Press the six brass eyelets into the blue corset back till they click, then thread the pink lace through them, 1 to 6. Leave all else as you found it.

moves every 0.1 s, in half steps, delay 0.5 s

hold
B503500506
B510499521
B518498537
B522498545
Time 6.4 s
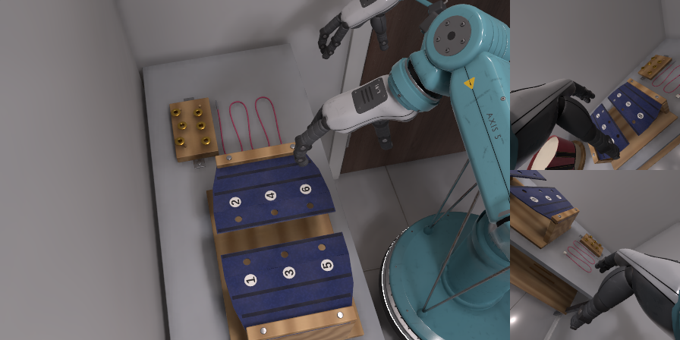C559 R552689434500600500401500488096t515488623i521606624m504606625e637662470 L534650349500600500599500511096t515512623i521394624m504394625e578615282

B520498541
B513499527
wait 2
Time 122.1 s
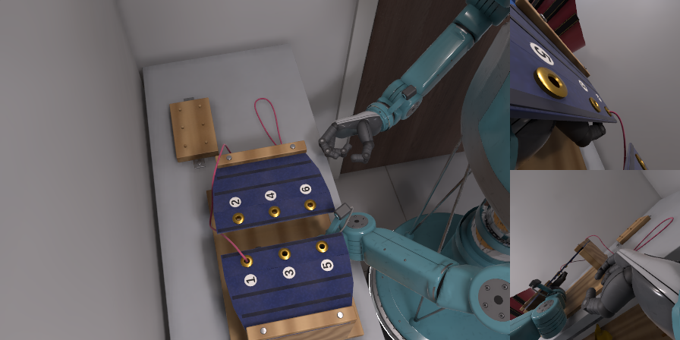C559 R546720386480500402402500520012t518528607i517566608m506544574e627685464 L497708327402486514514500599000t518464607i519447608m506457575e593682306

L498518502498500486500t502485490i503515489m500500497
L498518502498500486500m500500497
L498518502498500486500t502484491i503515489m500500497
L500518502498500486500m500500497
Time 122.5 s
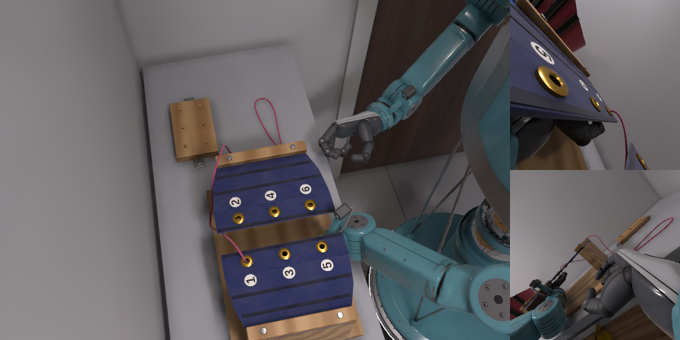C559 R546720386480500402402500520012t518528607i517566608m506544574e627685464 L497709327402488514514500599000t518463607i519448608m506457575e593683306

L500516502498500486500m500500497
L498514502500500486500
L498512500500500490500m500500497
hold
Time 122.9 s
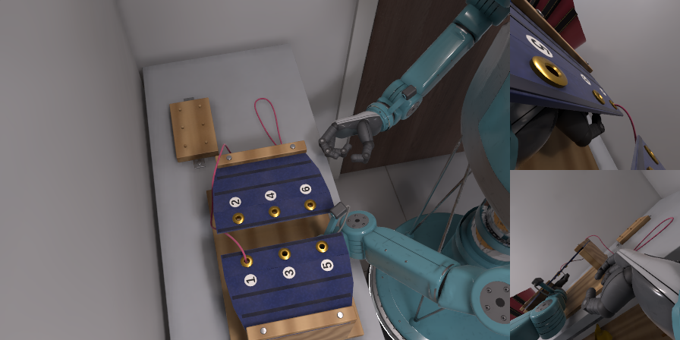C559 R546720386480500402402500520012t518528607i517566608m506544574e627685464 L497713328401498514514500599000t518462606i519449608m506456571e594683306

Lm500500497
hold
hold
Lm500499498
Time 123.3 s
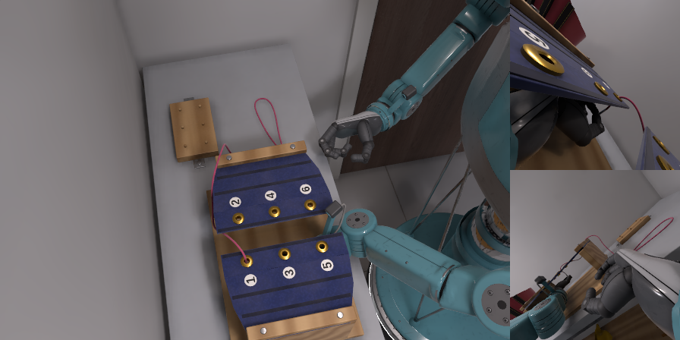C559 R546719386480500402402500520012t518528607i517566608m506544574e627685464 L497717328401508514514500599000t518462606i519449608m506456567e594683305

Lt501490494i502511492m500499499
Lt500497499i500503499m500500501
Lt500501500i500499500
Lt500502500i500498500
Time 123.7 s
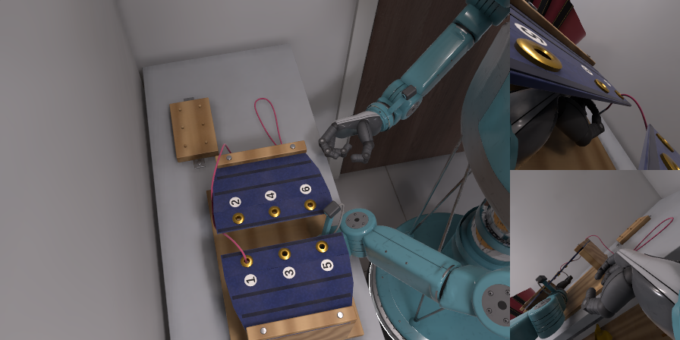C559 R546720386480500402402500520012t518528607i517566608m506544574e627685464 L497717328401509514514500599000t517462606i519449608m506456564e594683305

Lt500503500i500498500
Lt500503500i499497500
Lt500506500i499491500m500501504
Lt500508498i499487499m500501506
Lt500508500i499490499m500500504
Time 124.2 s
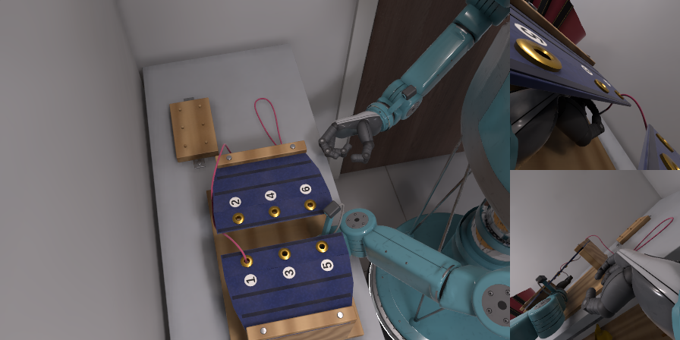C559 R546720386480500402402500520012t518528607i517566608m506544574e627685464 L497717328401509514514500599000t517462607i519448609m506456564e594683305

Lt500504500m500500505
Lt500501501m500500504
Lm500500504
hold
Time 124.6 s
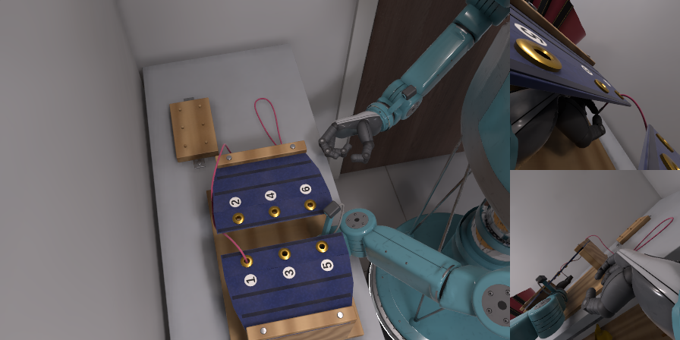C559 R546720386480500402402500520012t518528607i517566608m506544574e627685464 L497717328401509514514500599003t517467606i518441608m506457567e594683305

hold
L500496500500500502500
L500490500500500508500
L500484500502500512500
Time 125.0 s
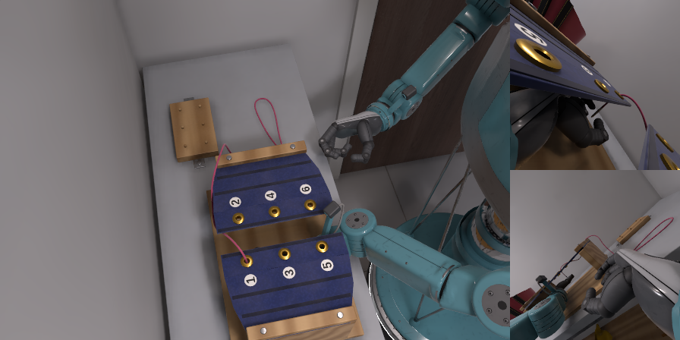C559 R546720386480500402402500520012t518528607i517566608m506544574e627685464 L497717328401509514514500599012t517473606i518434608m506457572e594683305

L502480500502500514500
L502480498502500514500
L502484498500500514500
L500488498500500512500
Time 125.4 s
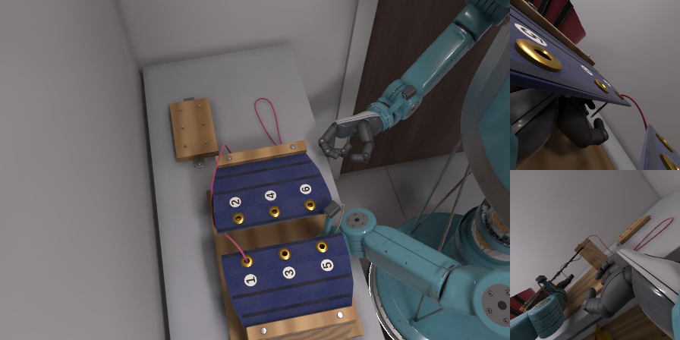C559 R546720386480500402402500520012t518528607i517566608m506544574e627685464 L497717328401508514514500599012t517472606i517434608m506457574e594683306

L500490500500500508500
hold
hold
hold
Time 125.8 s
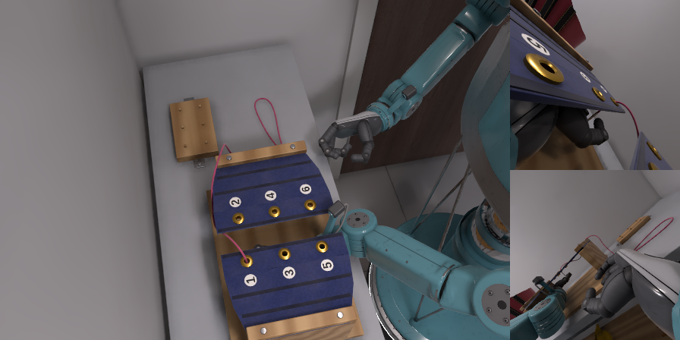C559 R546720386480500402402500520012t518528607i517566608m506544574e627685464 L497713328401499514514499599012t517472606i517434608m506457574e594683305

Lt500497500i500503500
Lt500495500i500505500
hold
Li500505500
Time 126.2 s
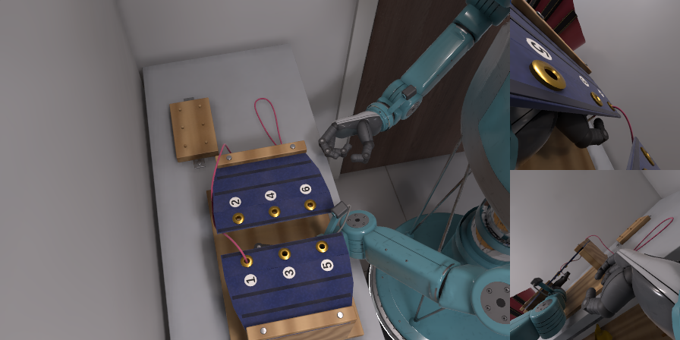C559 R546720386480500402402500520012t518528607i517566608m506544574e627685464 L497711328401493514514500599012t517472606i517434608m506457574e594683306

Li500505500
Lt500498500i500505500
Lt500498500i500505500
Lt500497500i500505500
Lt500497500i500505500
Lt500497500i500504500
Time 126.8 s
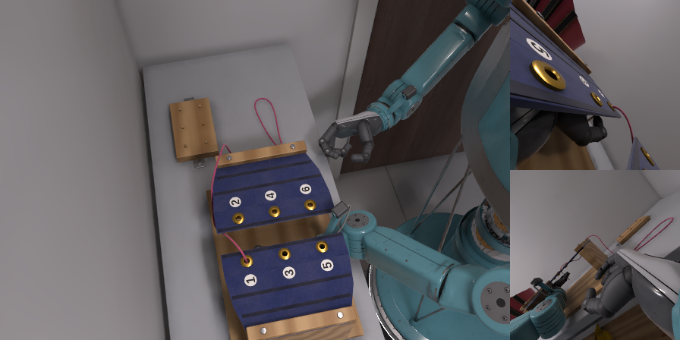C559 R546720386480500402402500520012t518528607i517566608m506544574e627685464 L497711328401493514514500599005t517468606i518439608m507457574e594683306

Lt500497500i501505499
Lt500497500i501505499
Lt500496500
Lt500495499i500503498
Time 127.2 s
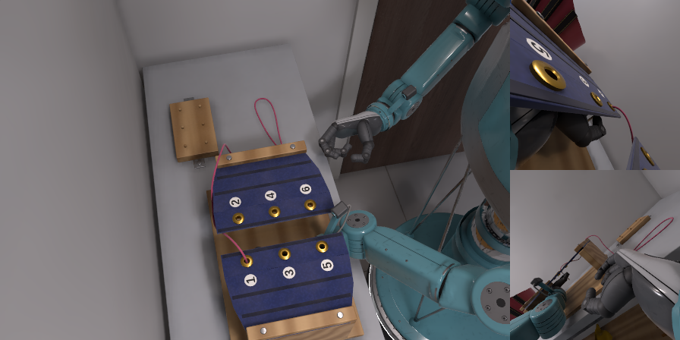C559 R546720386480500402402500520012t518528607i517566608m506544574e627685464 L497711328401493514514500599000t517465607i519445608m507457574e594683306

Lt500499499i500502498
Lt501493495i502508494m500500499
Lt502487491i503513490m500500497
Lt503483489i504516488
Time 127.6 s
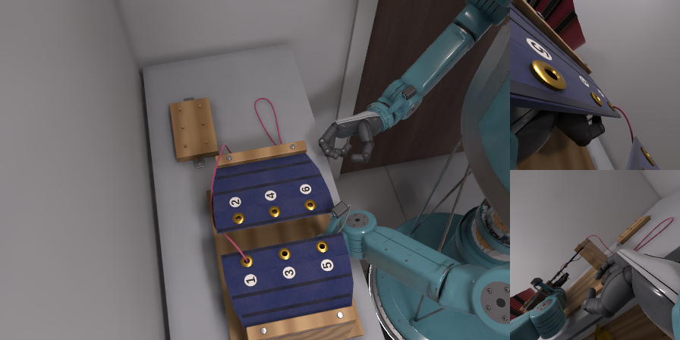C559 R546720386480500402402500520012t518528607i517566608m506544574e627685464 L497711328401493514514500599000t518463607i519450609m507457574e594683306

L502500500m500500497
L512502502t502483489m500500497
L526504505500500498500m500500497e509506484
L540506509500500496500m500500497e517512475
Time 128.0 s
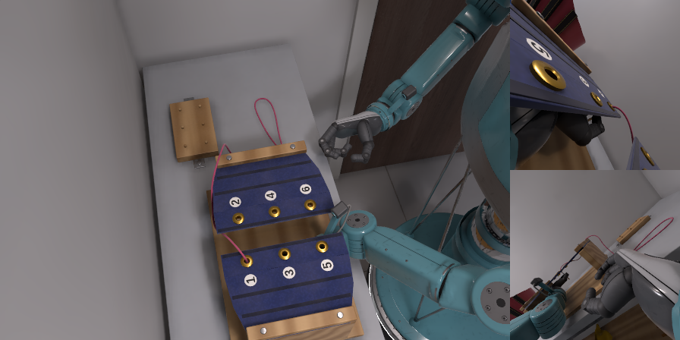C559 R546720386480500402402500520012t518528607i517566608m506544574e627685464 L497711328401493514514500599000t518462607i519450608m507457574e594683306

L554508512500500494500m500500497e527516471
L573508521500506496500m500500497
L585506531500514498500m500500497
L591504539500524502500m500500497
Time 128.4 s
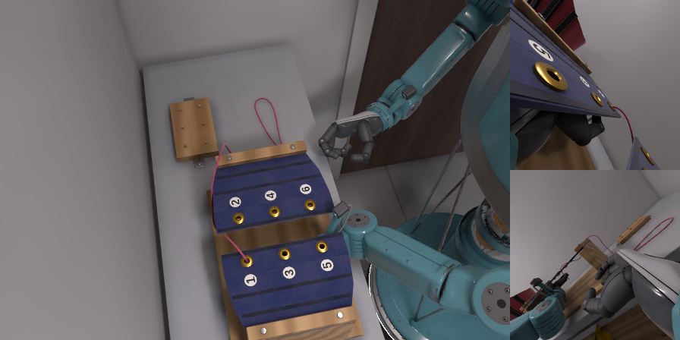C559 R546720386480500402402500520012t518528607i517566608m506544574e627685464 L499711328401494514514500599000t518461607i519450608m507457569e595684304

L590502547502532506500m500499498e540510453
L588502551502536508500e533504457
L586500551502536508500m500499499e531502463
L586496551502536506500e529502465
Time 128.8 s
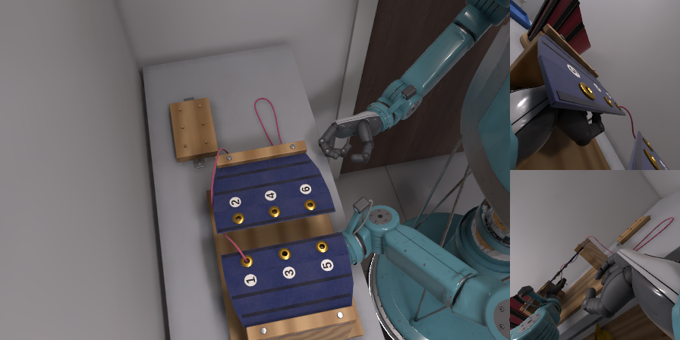C559 R546719386480500402402500520012t518528607i517566608m506544574e627685464 L511713332402497517517500599000t518461607i519450608m507457566e603688297

L580488547504536506500e523498467
L557460532504526510500e513494468
L533430517504514510500e503488468
L510408504506506510500e493484470
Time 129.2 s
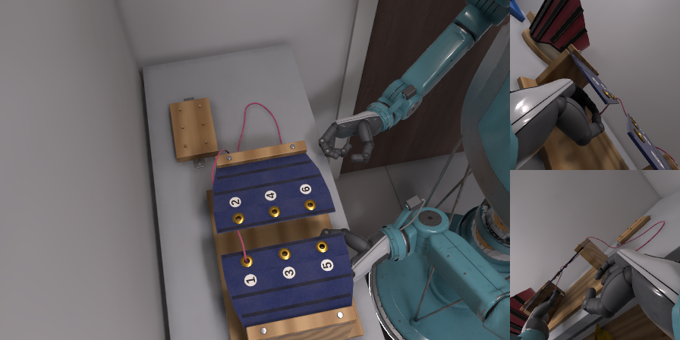C559 R546720386480500402402500520012t518528607i517566608m506544574e627685464 L530713342408494538538499592000t518461607i519450608m507456563e611690288

L494400494506500510500e485482475
L480404489502494506500e481484481
L472412487500492502500e478486487
L474428487500492502500e480488493
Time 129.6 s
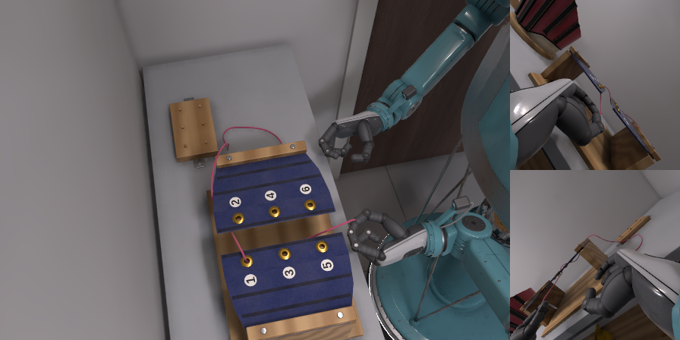C559 R546719386480500402402500520012t518528607i517566608m506544574e627685464 L544709350418489555556499583000t518461607i519450608m507455563e614689283

L482446489500492502500e484490497
L490468494
L496488498
hold
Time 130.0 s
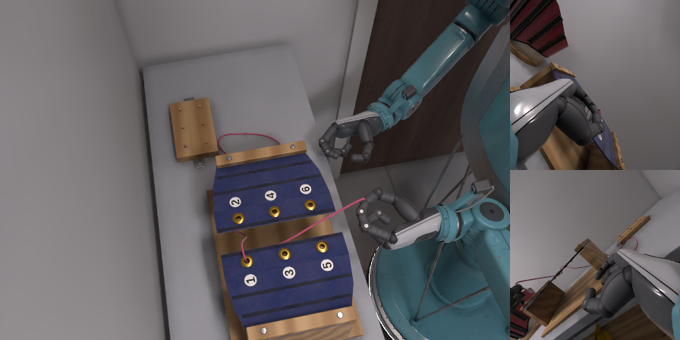C559 R546720386480500402402500520012t518528607i517566608m506544574e627685464 L544689350419483556556500583000t518461607i519450608m507455563e612686278

hold
hold
hold
hold
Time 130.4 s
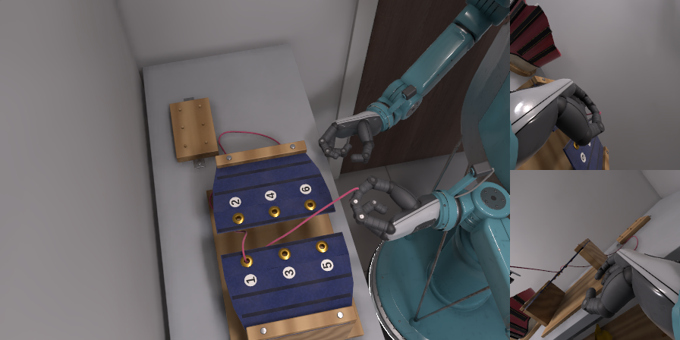C559 R546720386480500402402500520012t518528607i517566608m506544574e627685464 L540677347416483552552500585000t518461607i519450608m507455563e608684277

hold
hold
hold
L488462504504502504500
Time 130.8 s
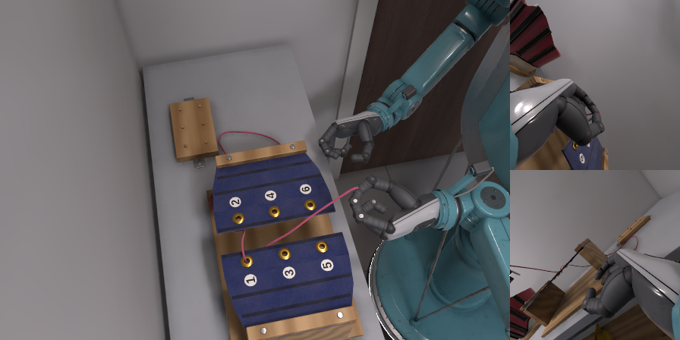C559 R546719386480500402402500520012t518528607i517566608m506544574e627685464 L540677347416483552552500585000t518461607i519450608m507455563e608684277

L476422511506504508500
L470400513506504510500e458480509
L471398515506504510500e452478512
L471396515508504510500e451476516
L470396513508504510500e453474518
R500500500 L470396513508504510500e453470520
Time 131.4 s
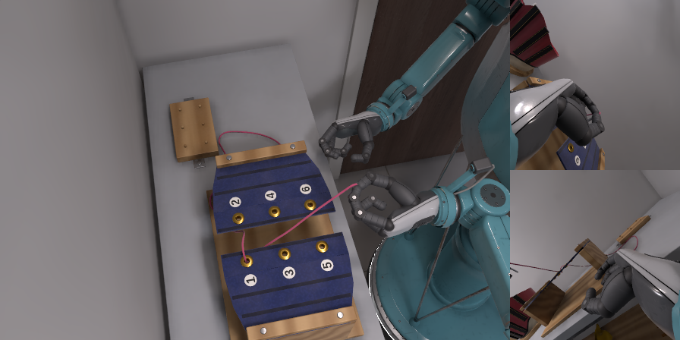C559 R546719386480500402402500520012t518528607i517566608m506544574e627685464 L538670348417479552553500585000t518461607i519450608m507455563e606683277

L471396515506504510500e451468524
L471396515506504510500e449464526
L470398513508504510500e451460526
L470398513508504510500e453458528
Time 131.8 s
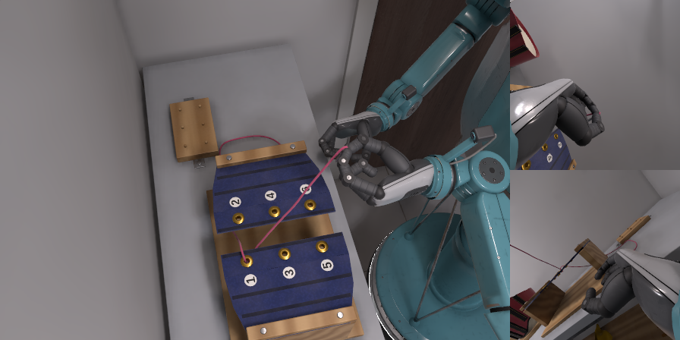C559 R546719386480500402402500520012t518528607i517566608m506544574e627685464 L532651351420472553556499583000t518461607i519451608m507455563e598679279

L470396513506502510500e453454530
L471396515506502510500e455452530
L471396515508504510500e457448530
L471396515508504510500e461446529
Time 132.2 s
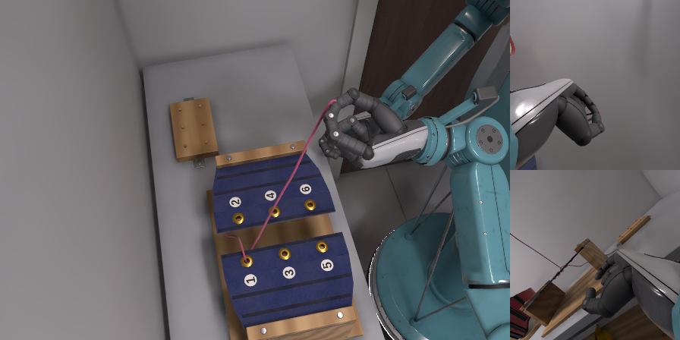C559 R546719386480500402402500520012t518528607i517566608m506544574e627685464 L525626355424463554558498581000t518461607i519451608m507455563e585670285

L470398513506504510500e463444529
L470398513506504510500e467442529
L470398513508504510500e467426521
L471396515508504510500e466398507
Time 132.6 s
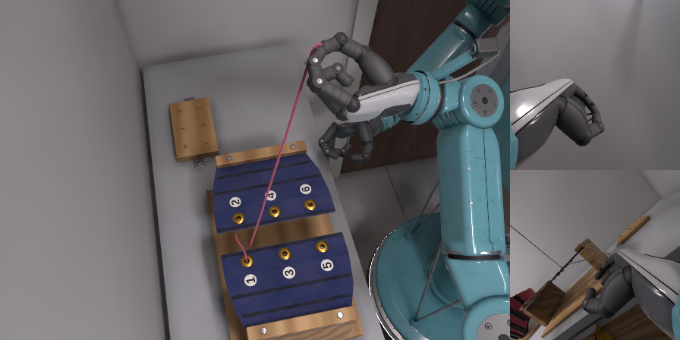C559 R546720386480500402402500520012t518528607i517566608m506544574e627685464 L519604358428455553560498580000t518461607i519451608m507455563e576660292

L471396515506504510500e472380499
L470396513506504510500e482374499
L470396513508504510500e494374500
L471396515508504510500e502376510
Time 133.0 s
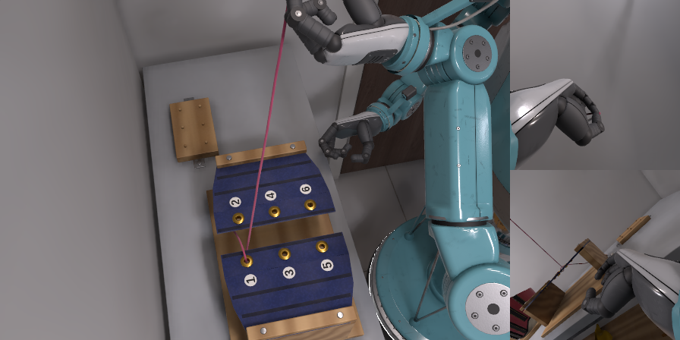C559 R546719386480500402402500520012t518528607i517566608m506544574e627685464 L513582361433447552563498578000t518461607i519451608m507455563e569647297

L470396513506504510500e511384516
L468396511506504508500e513406528
L468396511506504508500e513430542
L471398515506504508500e512444558
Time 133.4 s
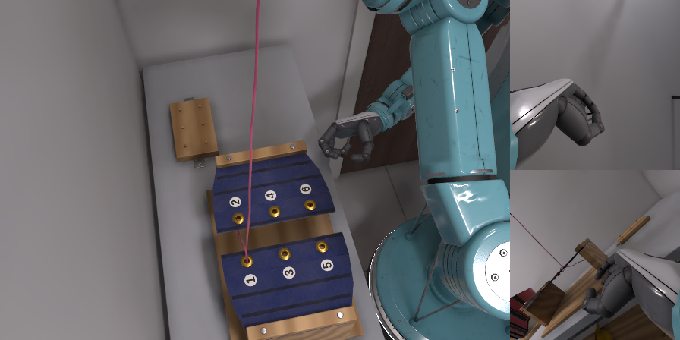C559 R546720386480500402402500520012t518528607i517566608m506544574e627685464 L508563363438441552565499576000t518461607i519451608m507455563e565628297

L471400515508502510500e518446565
L472410513506502508500
L476430509504502506500
L482486501500502500500
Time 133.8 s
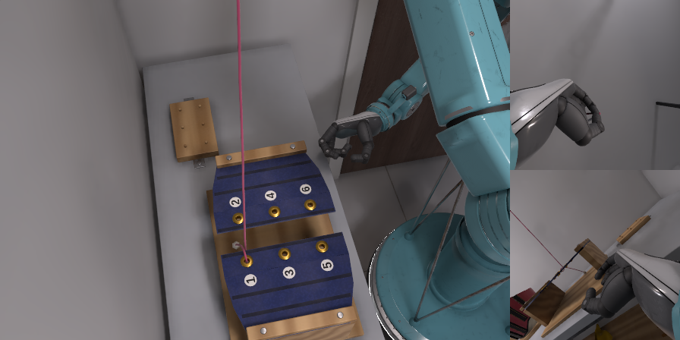C559 R546720386480500402402500520012t518528607i517566608m506544574e627685464 L501538366445433550567499574000t518461607i519451608m507455563e567602304

L486544496494500494500
L484586491490498488500
L484602491488498486500
L484608493488498486500e482554453
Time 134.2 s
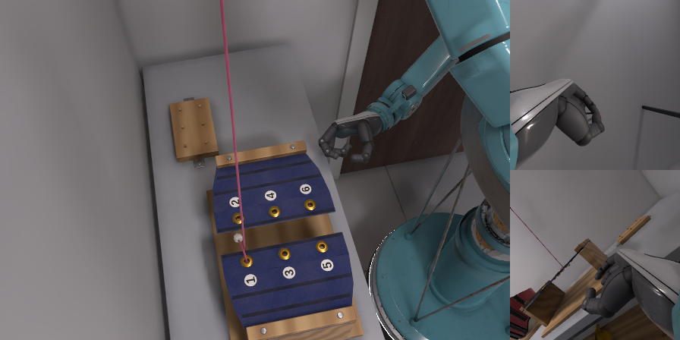C559 R546719386480500402402500520012t518528607i517566608m506544574e627685464 L496519369450428548569500572000t518461607i519451608m507455563e571592317

L484606493488498486500
L484606491488498486500
L484608491487500484500
L484606493487500484500
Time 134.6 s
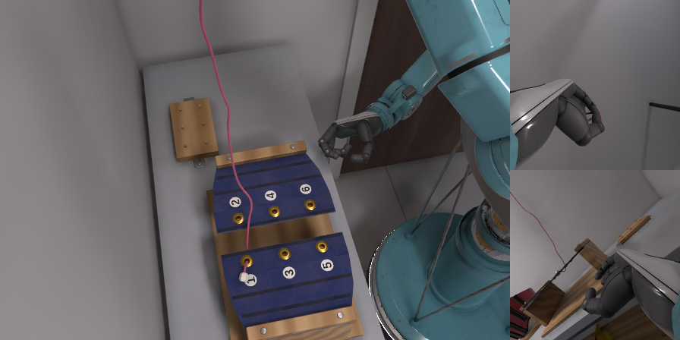C559 R546720386480500402402500520012t518528607i517566608m506544574e627685464 L493531368446433551569499573000t518461607i519451608m507455563e568597313

L484606493488500486500e499544468
L484606493488498486500e501540472
L484606493488498486500e503540474
L484606493487498484500e503542478
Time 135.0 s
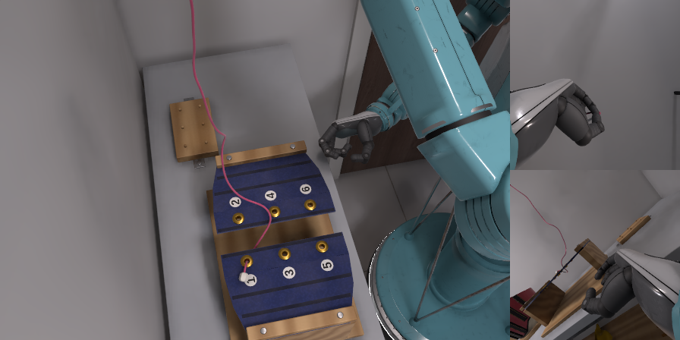C559 R546720386480500402402500520012t518528607i517566608m506544574e627685464 L489556367438445556568499574000t518461607i519451608m507455563e565612302

L484604491487500484500e503540480
L484606493487500484500e505540482
L484606493488498486500e506540488
L486606494488498486500e506538490
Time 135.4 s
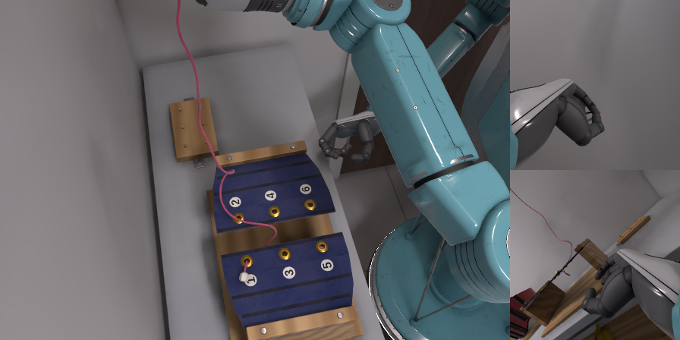C559 R546720386480500402402500520012t518528607i517566608m506544574e627685464 L486576366433455560567499574000t518461607i519451608m507455563e565619297

L484606493487498484500e508536490
L484604491485500485500e506534494
L484604493485500485500e508534496
L484606493488498486500e506534502
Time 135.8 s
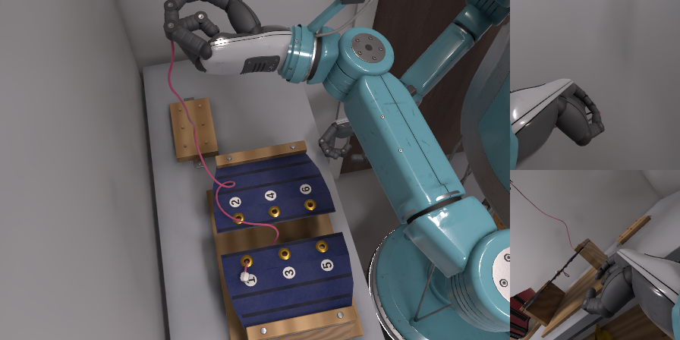C559 R546719386480500402402500520012t518528607i517566608m506544574e627685464 L482602364428470563566499575000t518461607i519451608m507455563e566630293

L484606493488498486500e510546506
L484606493487498484500e512554510
L484604493487500484500e510546512
L488606490487500484500e510534508
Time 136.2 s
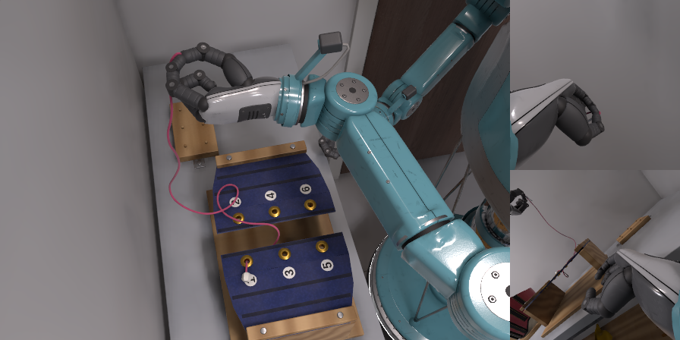C559 R546720386480500402402500520012t518528607i517566608m506544574e627685464 L478624362425484564565499576000t518461607i519451608m507455563e567637291

L496606486487498484500e514540506
L507602478487500484500e522548493
L519598469485502485500e525542475
L533586461488506486500e526530455
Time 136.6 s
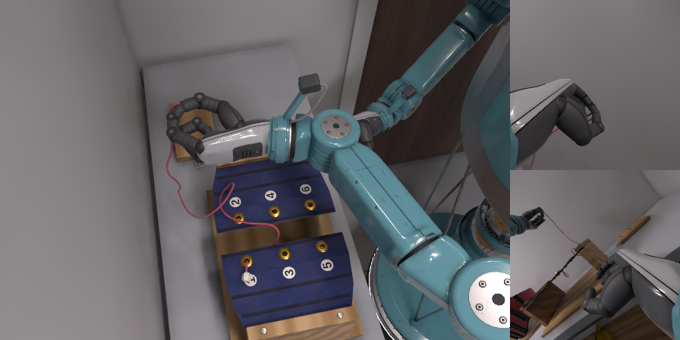C559 R546720386480500402402500520012t518528607i517566608m506544574e627685464 L475644361424495564564499576000t518461607i519451608m507455563e569645292

L543576458490508488500e530520445
L543556462492508490500e528514447
L537538471494506494500e523508457
L521520483498504496500
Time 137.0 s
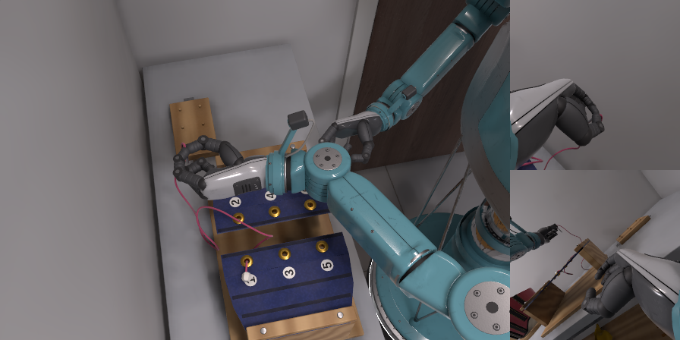C559 R546720386480500402402500520012t518528607i517566608m506544574e627685464 L475666357424510564565500576000t518461607i519451608m507455563e572654293

hold
L500500500
hold
hold
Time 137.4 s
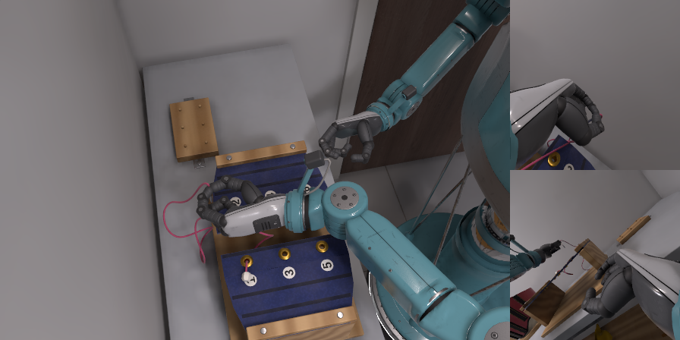C559 R546720386480500402402500520012t518528607i517566608m506544574e627685464 L485681349429520567568500573000t518461607i519451608m507455563e579659281

hold
hold
hold
hold
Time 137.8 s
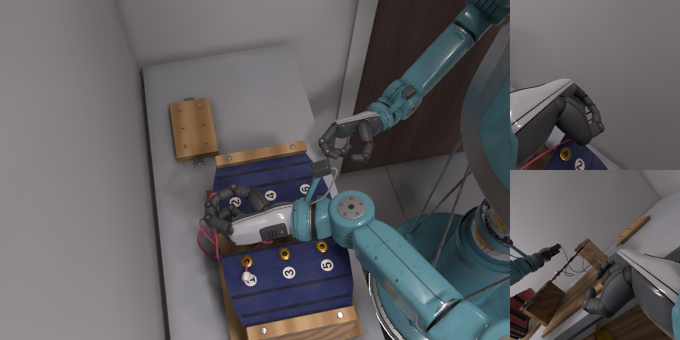C559 R546719386480500402402500520012t518528607i517566608m506544574e627685464 L485682348429521568569500572000t518461607i519451608m507455563e579659279

hold
hold
hold
hold
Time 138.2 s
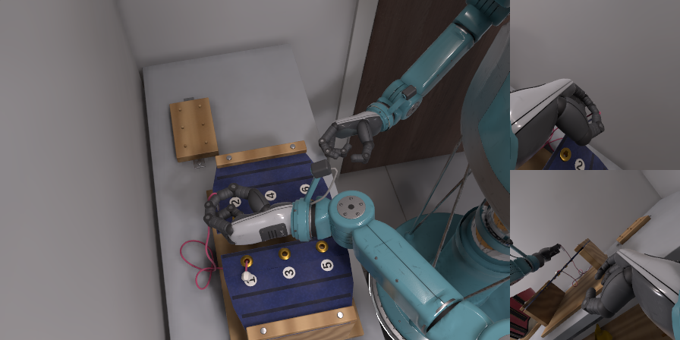C559 R546720386480500402402500520012t518528607i517566608m506544574e627685464 L485682348429521568569500572000t518461607i519451608m507455563e579659279

hold
hold
hold
hold
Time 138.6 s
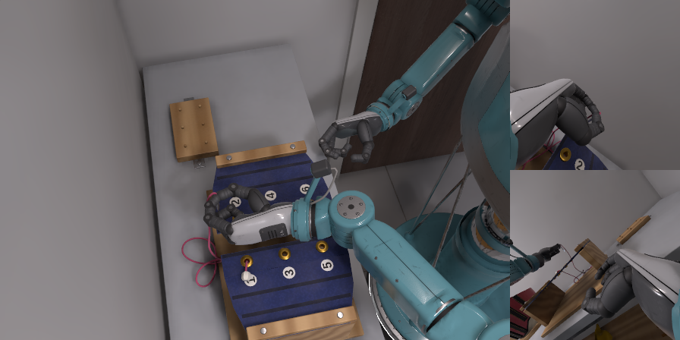C559 R546720386480500402402500520012t518528607i517566608m506544574e627685464 L485682348429521568569500572000t518461607i519451608m507455563e579659280

hold
hold
hold
hold
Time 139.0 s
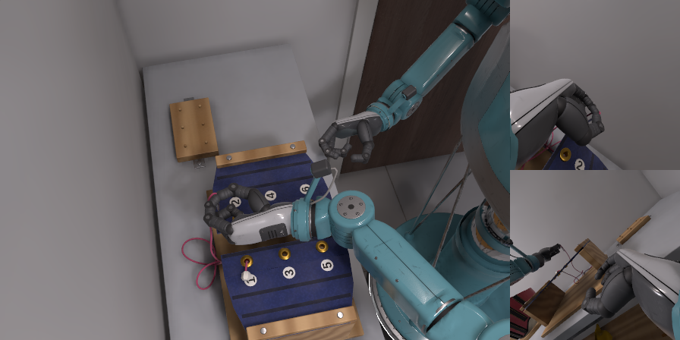C559 R546720386480500402402500520012t518528607i517566608m506544574e627685464 L485682348429521568569500572000t518461607i519451608m507455563e579659280

hold
hold
hold
hold
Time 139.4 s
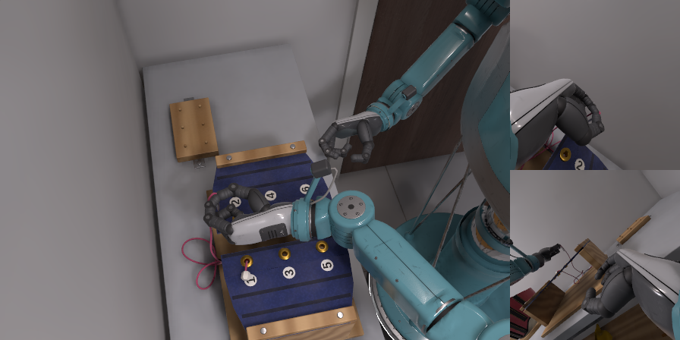C559 R546720386480500402402500520012t518528607i517566608m506544574e627685464 L485682348429521568569500572000t518461607i519451608m507455563e579659280

hold
hold
hold
hold
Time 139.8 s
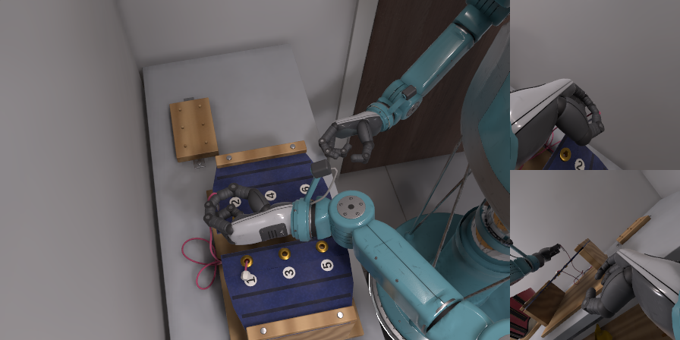C559 R546720386480500402402500520012t518528607i517566608m506544574e627685464 L485682348429521568569500572000t518461607i519451608m507455563e579659280

L506504502498486498500
L510510502498472496500
L514514506498464494500
L514514506498462494500e506538558
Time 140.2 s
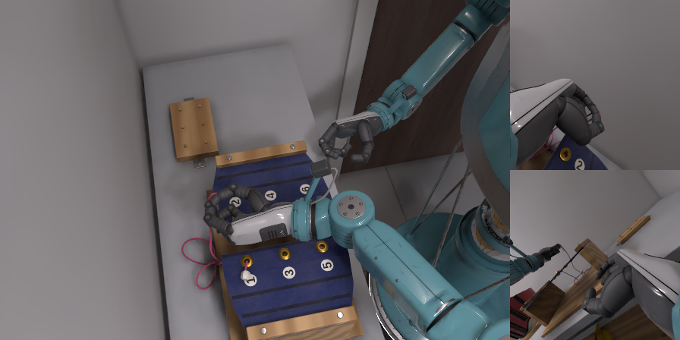C559 R546720386480500402402500520012t518528607i517566608m506544574e627685464 L485682348429521568569500572000t518461607i519451608m507455563e579659280

L516514505498462494500e510544566
L516514503496460492500e506534568
L514514504496460492500e498520570
L512514504498462494500e495510572
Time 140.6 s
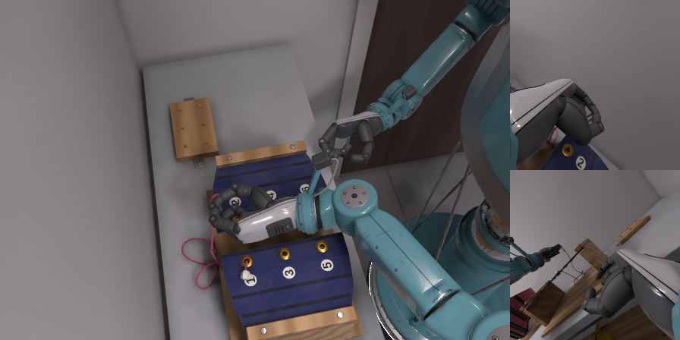C559 R546720386480500402402500520012t518528607i517566608m506544574e627685464 L486684348422523558559499580000t518461607i519451608m507455563e579661282

L512514506498464494500
L512510506498466494500i504515488
L510510504498470494500
L508508502498478496500
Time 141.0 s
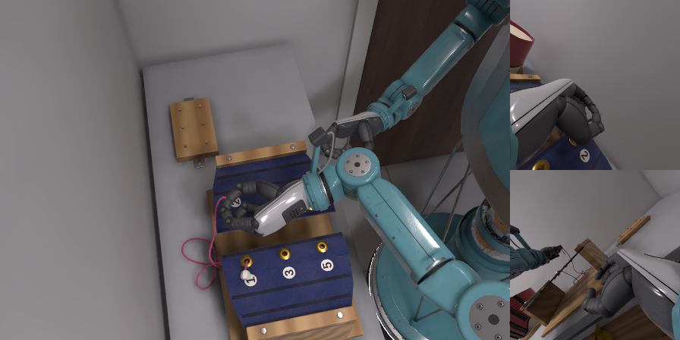C559 R546720386480500402402500520012t518528607i517566608m506544574e627685464 L490687348410529531532499595000t518461607i519451608m507455563e580669298

L504504502498488498500
hold
L500500500500498500500
hold
